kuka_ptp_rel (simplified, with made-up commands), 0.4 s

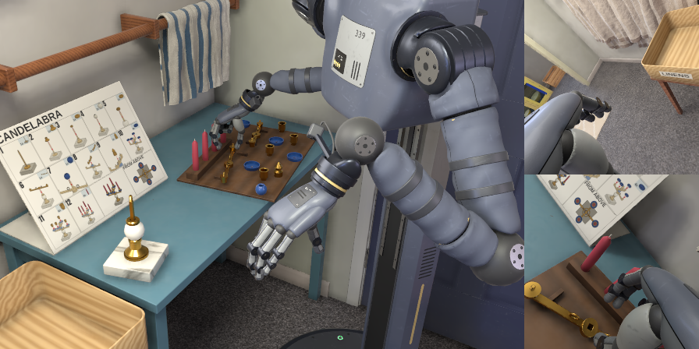R joints -47 14 46 105 56 -43 -18, 175 -545 89, 3 5 -100, 88 -47 0, 40, tips 15 19 124, 23 74 126, 6 74 125, -10 40 66, -21 39 60. L joints -4 35 5 144 30 -98 25, 386 278 312, 0 0 -100, -100 0 0, 96, tips 15 12 123, 21 -106 124, 4 -106 125, -13 -107 122, -28 -104 102. Torso joints 847. Base. Camera 735 935 882, -36 -79 -49, -91 40 3

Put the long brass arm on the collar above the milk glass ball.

R: PTP_REL {A1 1.70, A2 -0.30, A3 -1.88, A4 -4.27, A5 0.26, A6 3.16, A7 -2.50}
R: GRIP(40.4)
